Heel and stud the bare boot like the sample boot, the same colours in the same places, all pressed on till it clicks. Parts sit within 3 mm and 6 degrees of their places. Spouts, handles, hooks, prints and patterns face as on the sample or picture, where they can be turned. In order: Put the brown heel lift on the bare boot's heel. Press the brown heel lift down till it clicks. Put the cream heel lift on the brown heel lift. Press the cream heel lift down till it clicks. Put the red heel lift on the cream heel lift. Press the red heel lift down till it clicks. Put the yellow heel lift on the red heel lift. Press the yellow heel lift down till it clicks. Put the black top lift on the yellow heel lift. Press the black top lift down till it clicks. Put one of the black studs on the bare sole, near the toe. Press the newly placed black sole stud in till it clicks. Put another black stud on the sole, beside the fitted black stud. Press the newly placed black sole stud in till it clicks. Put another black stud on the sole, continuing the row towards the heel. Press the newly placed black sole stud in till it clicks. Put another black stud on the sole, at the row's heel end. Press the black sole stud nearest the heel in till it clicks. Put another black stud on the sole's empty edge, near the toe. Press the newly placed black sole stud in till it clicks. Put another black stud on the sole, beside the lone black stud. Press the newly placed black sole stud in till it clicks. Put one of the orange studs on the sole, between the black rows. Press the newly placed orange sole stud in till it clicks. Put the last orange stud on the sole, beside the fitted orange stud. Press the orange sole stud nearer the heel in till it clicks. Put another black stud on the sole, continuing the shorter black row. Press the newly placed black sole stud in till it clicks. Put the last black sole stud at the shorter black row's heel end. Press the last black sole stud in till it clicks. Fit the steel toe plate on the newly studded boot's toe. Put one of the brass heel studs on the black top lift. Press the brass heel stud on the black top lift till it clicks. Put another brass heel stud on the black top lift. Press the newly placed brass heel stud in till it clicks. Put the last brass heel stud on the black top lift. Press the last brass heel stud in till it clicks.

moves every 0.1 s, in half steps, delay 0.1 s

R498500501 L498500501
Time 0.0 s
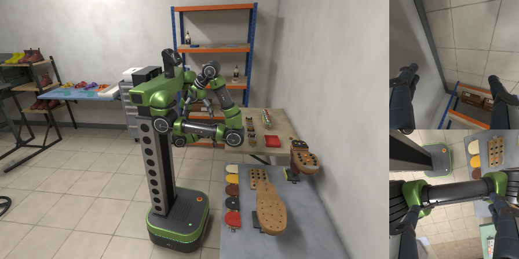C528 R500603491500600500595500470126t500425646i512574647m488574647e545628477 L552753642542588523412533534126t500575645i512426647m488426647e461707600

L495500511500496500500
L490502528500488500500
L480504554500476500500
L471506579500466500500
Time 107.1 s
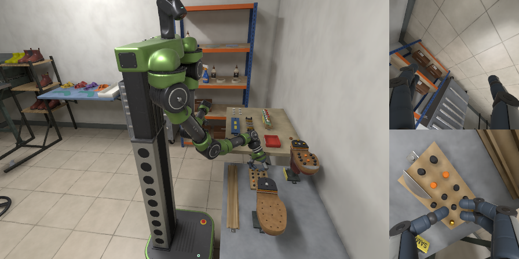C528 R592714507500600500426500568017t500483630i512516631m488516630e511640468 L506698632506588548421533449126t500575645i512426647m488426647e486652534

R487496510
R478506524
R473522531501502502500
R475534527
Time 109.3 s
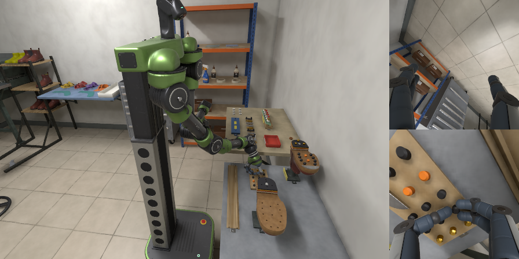C528 R588726512500600500427500568005t500488629i512510631m488511631e514636473 L506698632506588548421533449126t500575645i512426647m488426647e486652534

Ri500499500m500499500
R496504500t500502499i500499499m500498499
Rt500503499
hold
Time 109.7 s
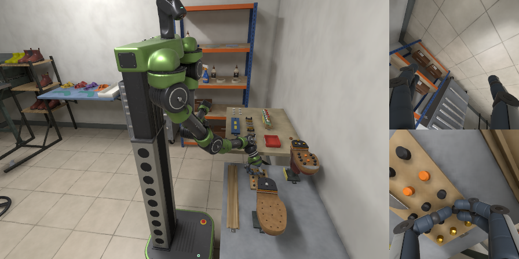C528 R588726512500600500427500568004t500488629i512509631m488511631e514636473 L506698632506588547421533449126t500575645i512426647m488426647e486652534

Ri500499499
hold
hold
R496496497
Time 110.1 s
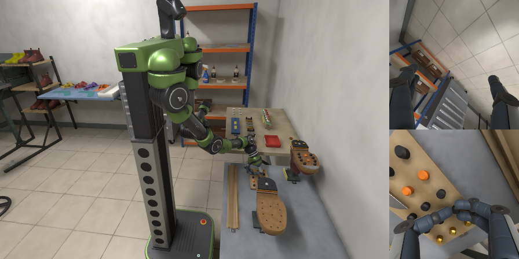C528 R588726512500600500427500568004t500489628i512509631m488511631e514636473 L506698632506588547421533449126t500575645i512426647m488426647e486652534

R496490497
R496486497
R497484499
R493488503
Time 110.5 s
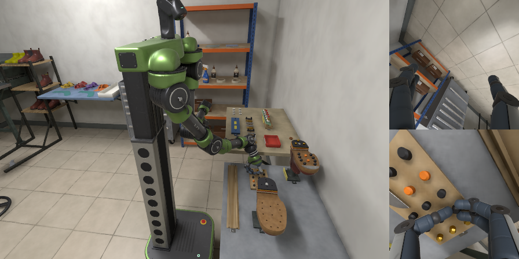C528 R588725512499600500427500568004t500489629i512509631m488511631e513637473 L506698632506588547421533449126t500575645i512426647m488426647e486652534

R490492507
R490500507
R493506503t500501500
R496508500i500499500m500499500
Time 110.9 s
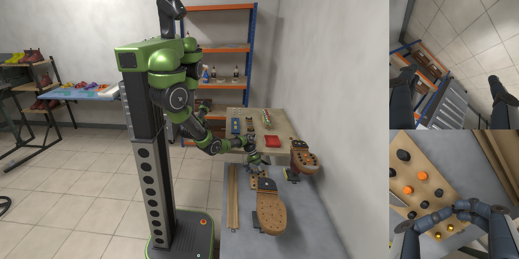C528 R586724513499600500427500568004t500489629i512509631m488511631e512637473 L506698632506588547421533449126t500575645i512426647m488426647e486652534

R497506499t500499500i500501500m500501500
Ri500502500m500502500
hold
Rt500499500i500501500m500501500
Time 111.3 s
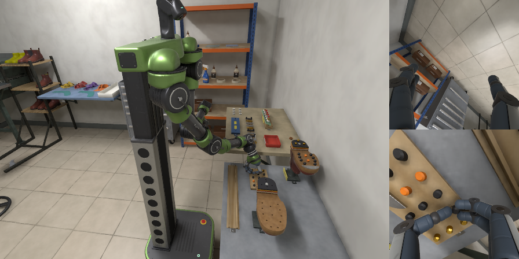C528 R586725513499600500427500568007t500488629i512511630m488512631e513637473 L506698632506588547421533449126t500575645i512426647m488426647e486652534

hold
Rt500504500
hold
Rt500505500
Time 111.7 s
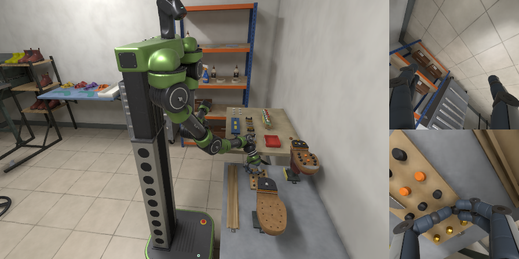C528 R586725513499600500427500568005t500489629i512511630m488513631e513637473 L506698632506588547421533449126t500575645i512426647m488426647e486652534

Rt500500499i500498499m500498499
Ri500497499m500497499
Rt500501499i500496499m500495499
Rt500502499m500496499
hold
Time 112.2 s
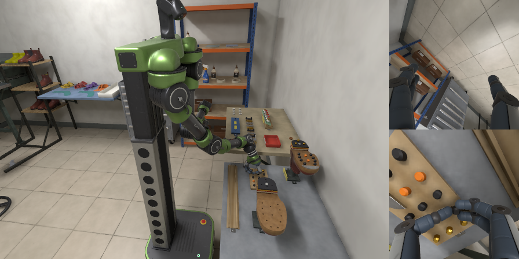C528 R586725513499600500427500568005t500489629i512510630m488511631e513637473 L506698632506588547421533449126t500575645i512426647m488426647e486652534

hold
R499482498
R499464494
R501440475
